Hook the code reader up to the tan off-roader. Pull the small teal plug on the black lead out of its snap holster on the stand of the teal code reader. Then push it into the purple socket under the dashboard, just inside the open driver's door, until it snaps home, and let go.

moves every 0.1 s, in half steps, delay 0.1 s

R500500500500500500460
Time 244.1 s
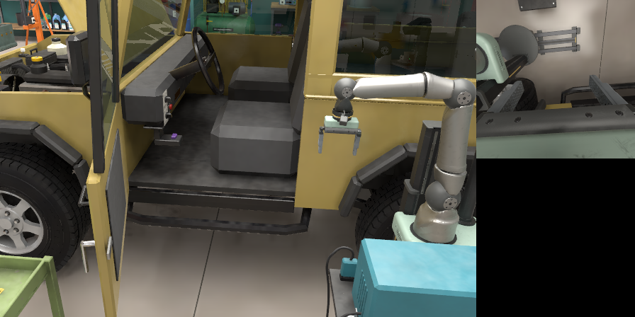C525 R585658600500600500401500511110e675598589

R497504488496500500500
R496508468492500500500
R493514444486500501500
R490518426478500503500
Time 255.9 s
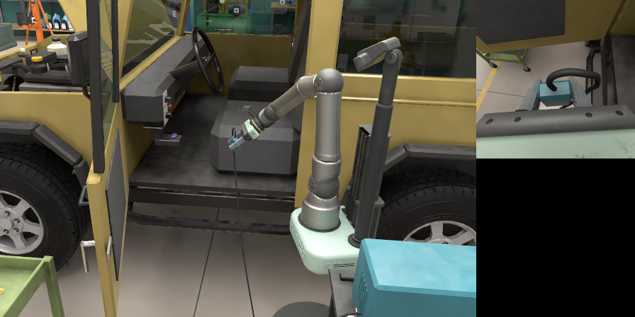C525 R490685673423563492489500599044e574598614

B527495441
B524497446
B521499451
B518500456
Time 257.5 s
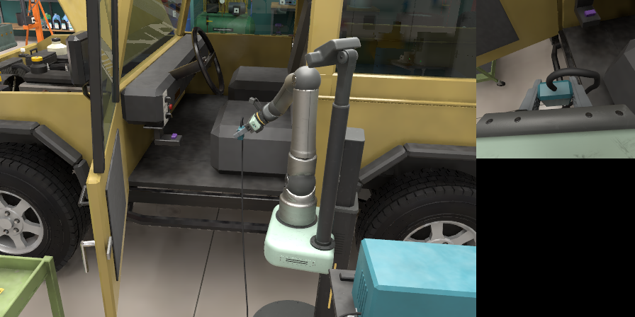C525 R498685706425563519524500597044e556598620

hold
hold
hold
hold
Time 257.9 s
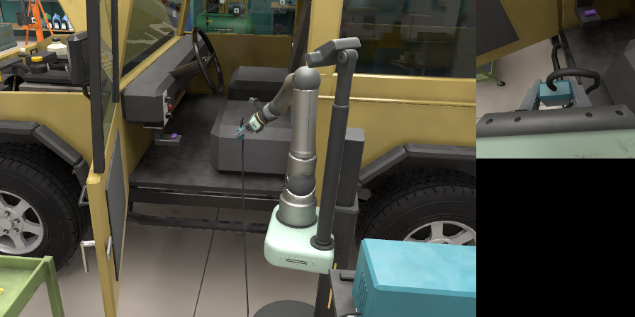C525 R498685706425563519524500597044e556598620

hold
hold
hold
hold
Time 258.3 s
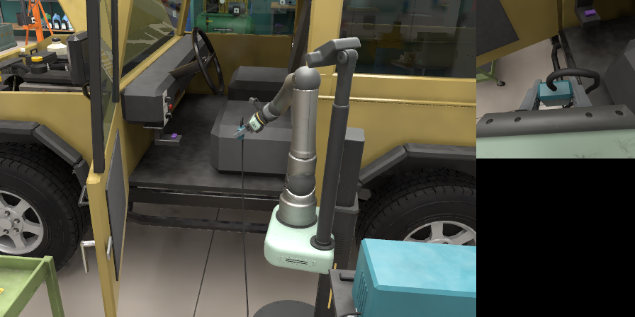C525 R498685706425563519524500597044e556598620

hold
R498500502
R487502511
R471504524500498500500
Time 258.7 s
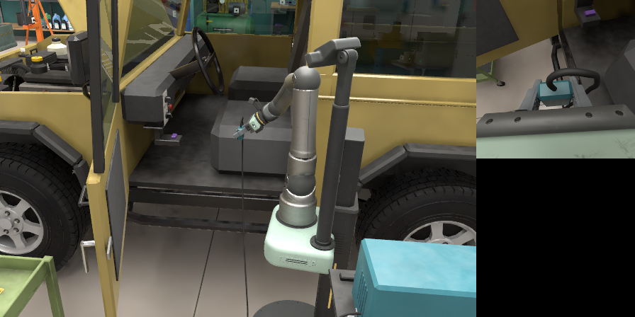C525 R497685706425563519524500597044e556598621

R454506539500496500500
R441508550500496500500
R431508556500496500500
R427508558
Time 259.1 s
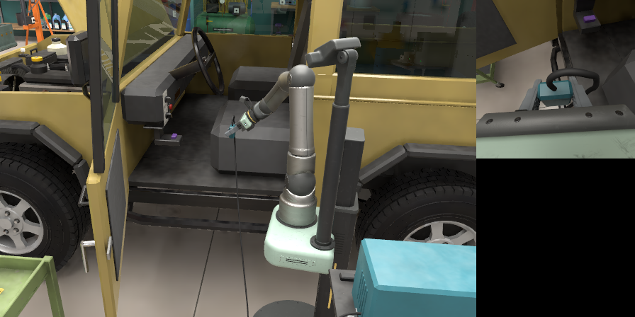C525 R488687714424563517522500598044e553600631

R427510560502496500500
R428510562502496502500
R426510563500496502500
R426508563500496500500
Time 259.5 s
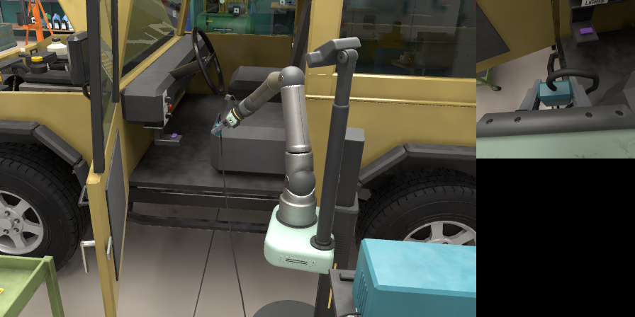C525 R470690729424563514518500598044e547605647

R426510561500496500500
R426510561500496500500
R426510561502494500500
R426512561502494502500
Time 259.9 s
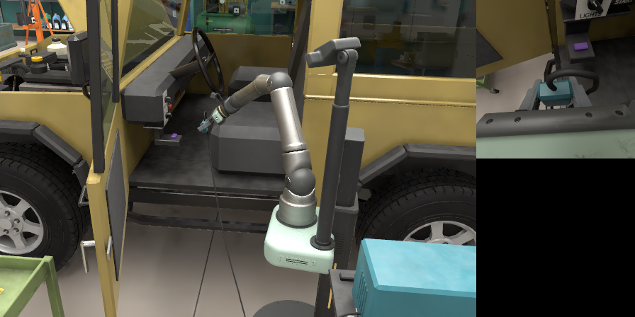C525 R455692740424564511514501599044e538614662

R423514559
R423514557
R423512557
R425514555500500500500
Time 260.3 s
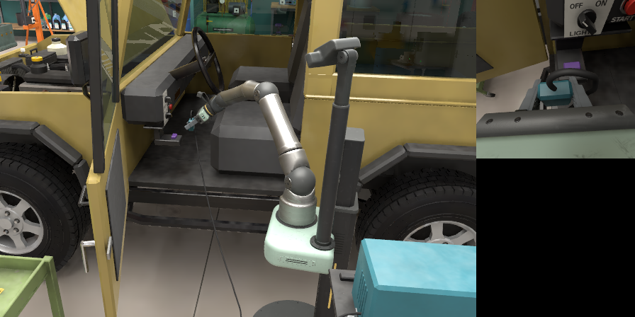C525 R436695754423563508511500599044e527628674

R433516546
R444514535
R461508524
R477504515
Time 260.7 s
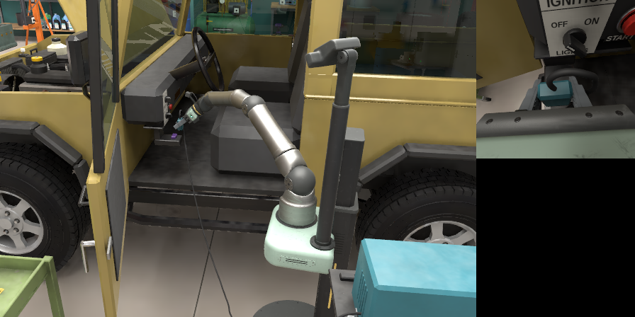C525 R423699763423564508510501599044e515645683

R490500509
R496500502
hold
hold
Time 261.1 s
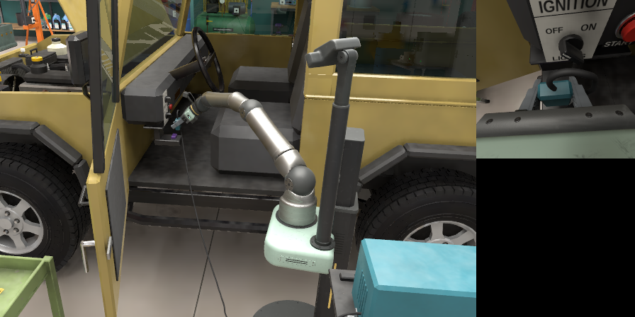C525 R420699765423563508511500599044e513650684

hold
hold
hold
hold
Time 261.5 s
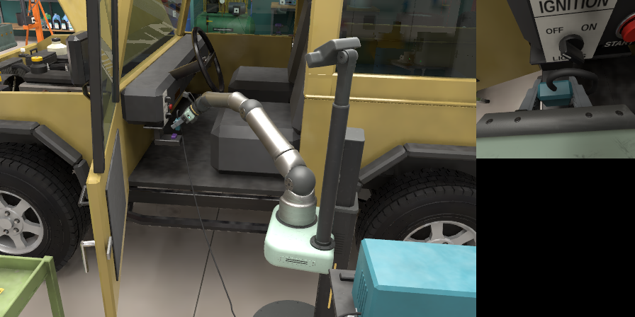C525 R420699765423563508511500599044e513650684

hold
hold
hold
hold
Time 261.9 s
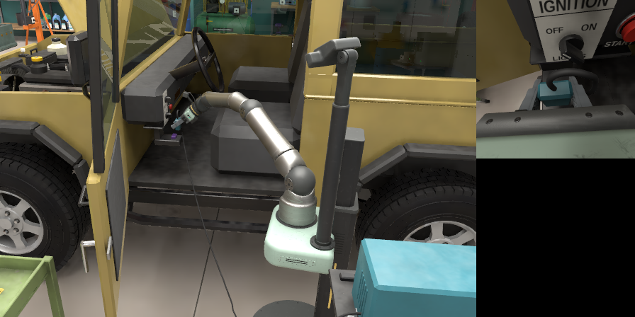C525 R420699765423563508511500599044e513650684

hold
hold
hold
hold
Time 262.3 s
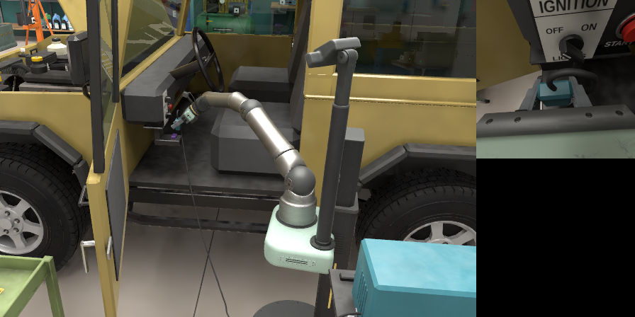C525 R420699765423563508511500599044e513650684

hold
hold
hold
hold
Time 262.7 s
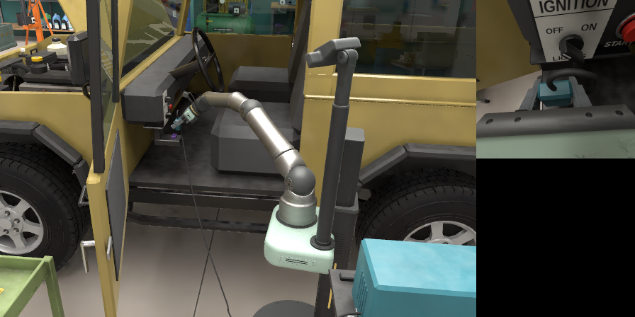C525 R420699765423563508511500599044e513650684

hold
hold
hold
hold
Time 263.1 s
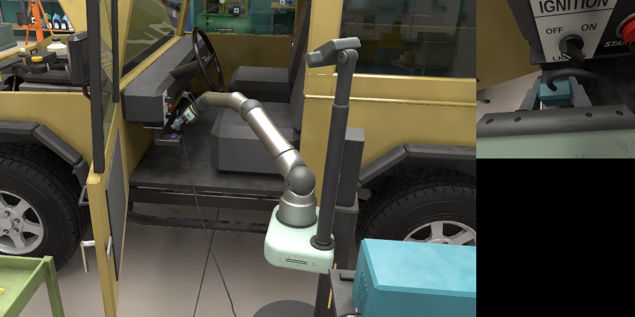C525 R420699765423563508511500599044e513650684

hold
hold
hold
hold
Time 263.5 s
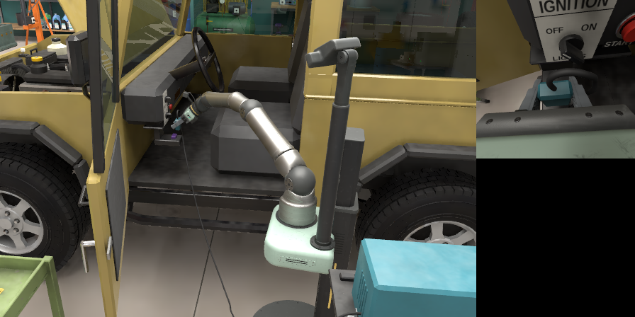C525 R420699765423563508511500599044e513650684

hold
hold
R488506503
R474514506
R472524506502498500500
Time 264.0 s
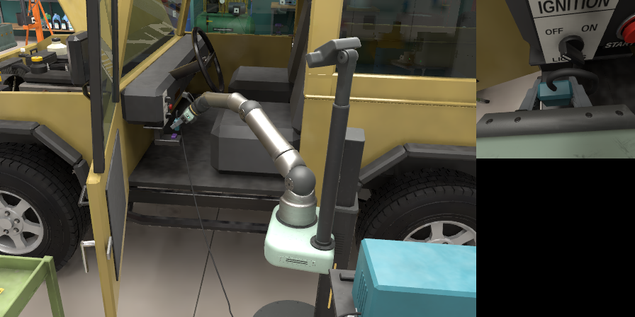C525 R418700765423563508511500599044e512651685

R480528505
R488524503
R494518500
R500516500
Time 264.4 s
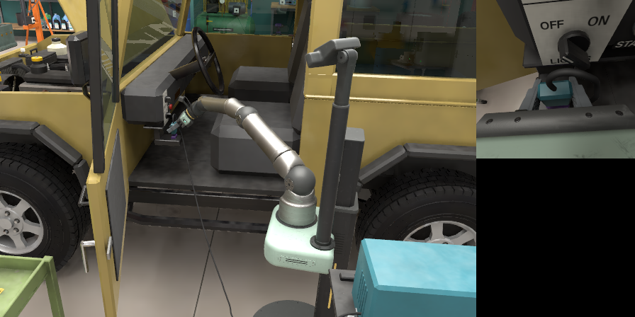C525 R414706766423563508510500600044e509658686

R502518500
R500518500
R500522500
R500530500
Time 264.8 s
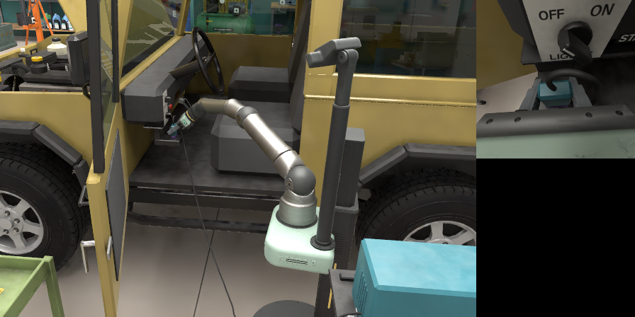C525 R414707766422563508510499599044e509658687

R498534500
R498534500
hold
hold
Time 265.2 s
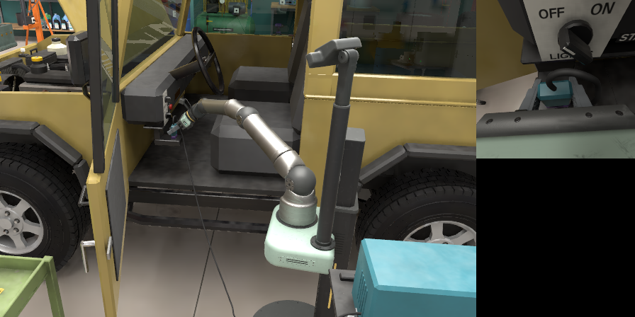C525 R414708766422562508510499600044e509659687

hold
hold
R500522500
R502512500
R502502500
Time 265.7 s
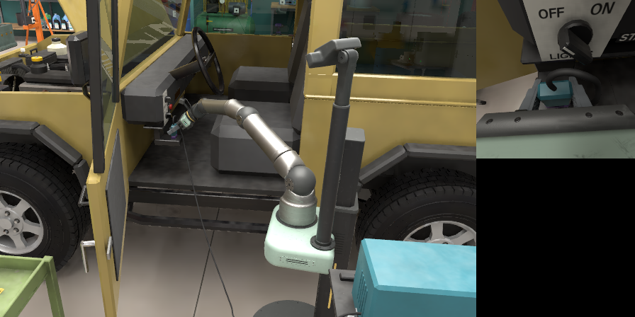C525 R414708766422562508510500600044e510659687

R502494498
hold
hold
R502494500500500498522
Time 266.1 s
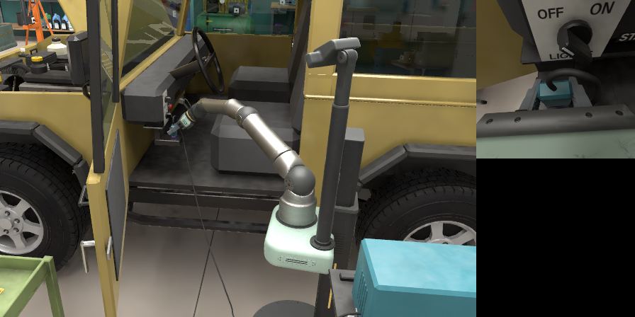C525 R414708766422563508510500600044e510658687

hold
hold
R500502500
R504498500
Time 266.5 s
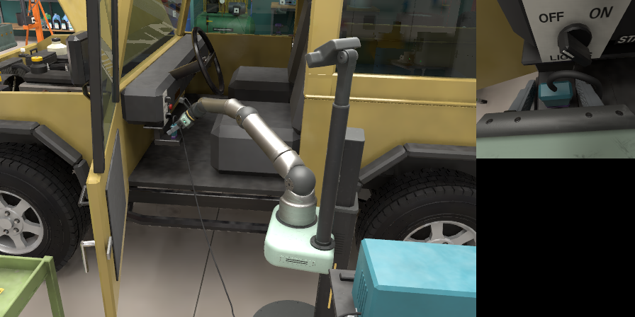C525 R415707766423563508510500600066e509658687

R512490497
R526478496
R538470496
R548460491
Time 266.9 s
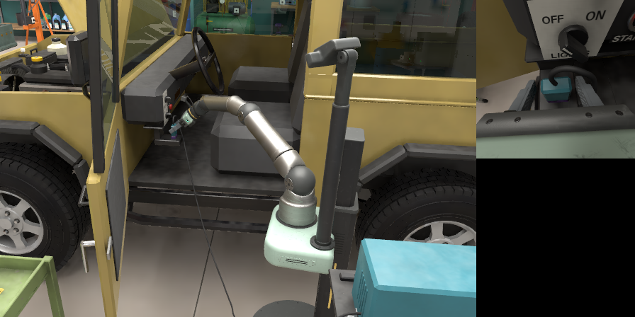C525 R419704765423563508510500600066e511654686

R555454481
R556452467500500500500
R549454449
R540460439
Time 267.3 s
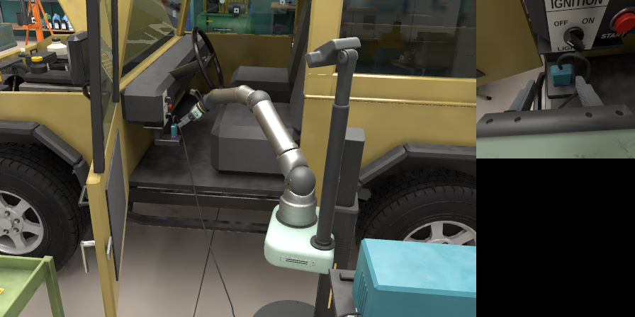C525 R430694760423563508510500599066e520639681

R537466442
R531472450
R522478461
R512486473
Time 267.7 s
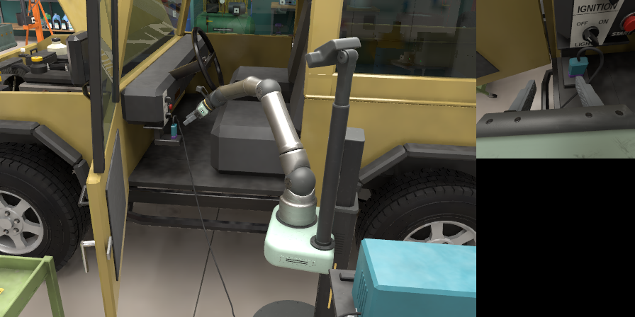C525 R437687749423563508510500599066e528624671

hold
hold
R500502502
hold
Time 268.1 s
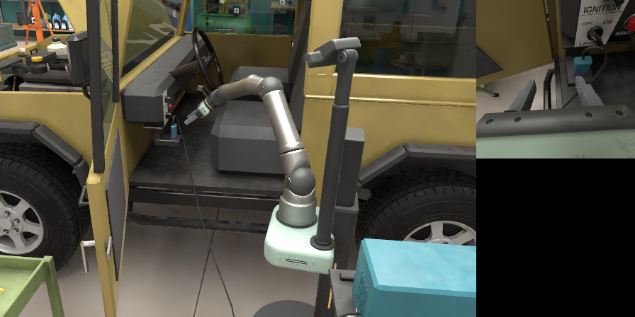C525 R439685746423563508510500599066e530621668

hold
hold
hold
hold
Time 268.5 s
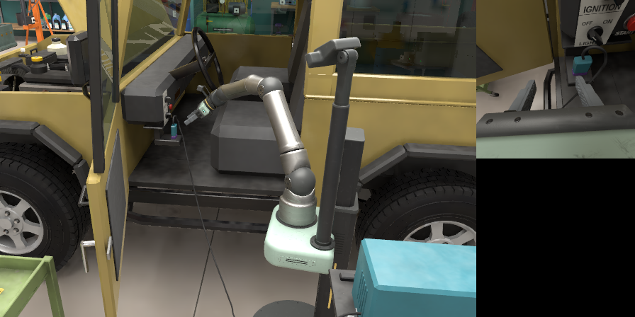C525 R439685746423563508510500600066e530621668

hold
hold
hold
hold
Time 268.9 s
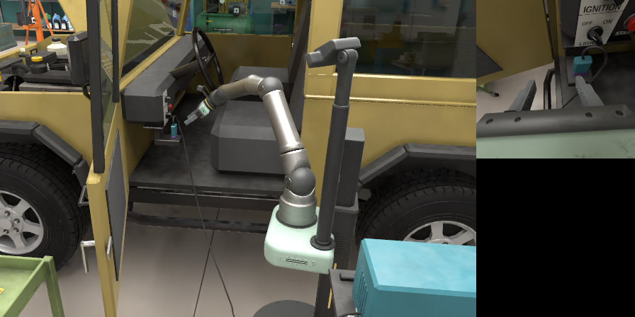C525 R439685746423563508510500600066e530621668

done
